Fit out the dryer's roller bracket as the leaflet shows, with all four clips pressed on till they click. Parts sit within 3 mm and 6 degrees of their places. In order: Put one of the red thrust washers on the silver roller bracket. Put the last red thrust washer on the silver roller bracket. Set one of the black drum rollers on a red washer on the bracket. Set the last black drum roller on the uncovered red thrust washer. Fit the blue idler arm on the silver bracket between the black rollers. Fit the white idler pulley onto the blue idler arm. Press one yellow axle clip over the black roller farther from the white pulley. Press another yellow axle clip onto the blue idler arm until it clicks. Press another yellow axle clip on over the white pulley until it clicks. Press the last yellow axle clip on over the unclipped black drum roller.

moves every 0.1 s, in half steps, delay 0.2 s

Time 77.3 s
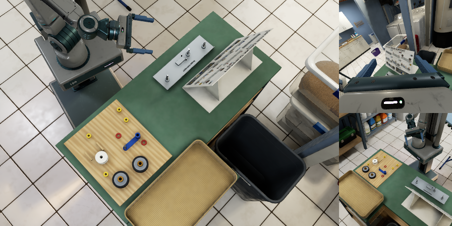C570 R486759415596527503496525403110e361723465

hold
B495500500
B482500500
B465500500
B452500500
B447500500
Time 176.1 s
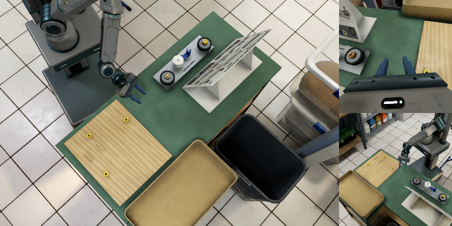C570 R470853389563571468455500411041e441750472

R438548438499510501500e526550426
R459550459e524548440
R475538477500502500500e516538460
R491520492
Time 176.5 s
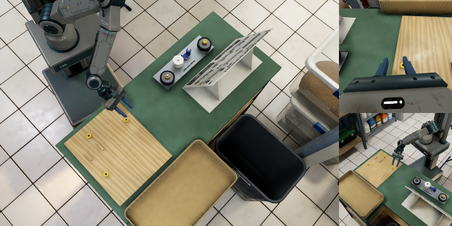C570 R455858374559571462445500416041e445757457

hold
hold
hold
hold
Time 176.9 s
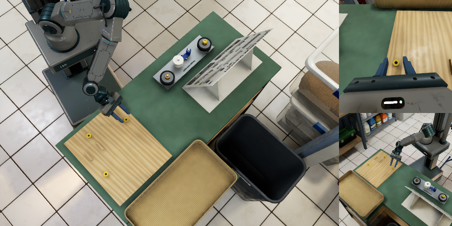C570 R452864371559571461445500417041e447762452

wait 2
R503512497
R504526496
R506536494
R504532496
R504520498
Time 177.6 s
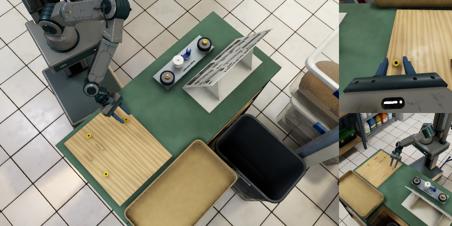C570 R453866371559571461445500417041e448764451

hold
hold
R500500500500500500460
hold
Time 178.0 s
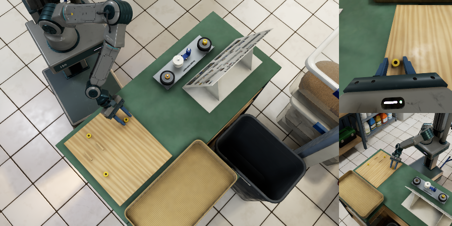C570 R453871370559571461445500417041e450768449

hold
hold
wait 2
R500484500
R500466500e489474517
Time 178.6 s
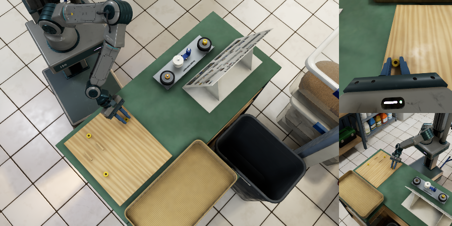C570 R453871370559571461445500417022e450768449

R504434507e475448535
R515418519500498500500e465428552
R535426547500490500500e463430565
R557454574500482500500e475450570
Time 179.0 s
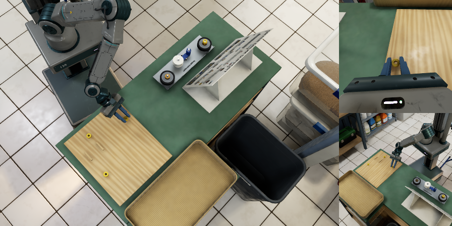C570 R454864370559571461445500417022e448762452

R572480590500478500500e485470571
R575496596500478500500e490482568
R575502596500478500500e493488565
R575500596500478500500e493490562
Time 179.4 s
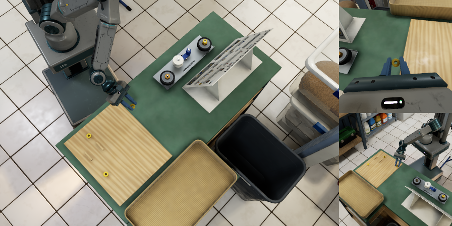C570 R464853384563571467453500411022e442751466

R575500596500478500500e492492561
R575502596500478500500e490494557
R575502596501478499500e489496553
R575500596501478499500e490498548
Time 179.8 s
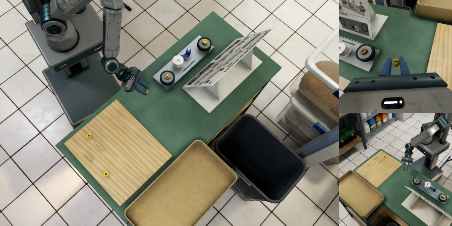C570 R480853403567571477468500405022e440749479

R575498596500478500500e491500547
R575498596500478500500e491500544
R573500597500478500500e493504540
R572500596500478500500e495506537
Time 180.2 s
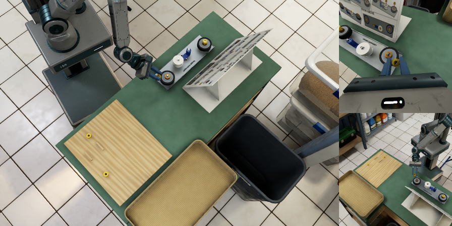C570 R495853423570571488483500401022e438748490

R572500596500478500500e497508533
R572500596500478500500e499510530
R570502592500478500500e501512525
R564500586501480499500e503514523
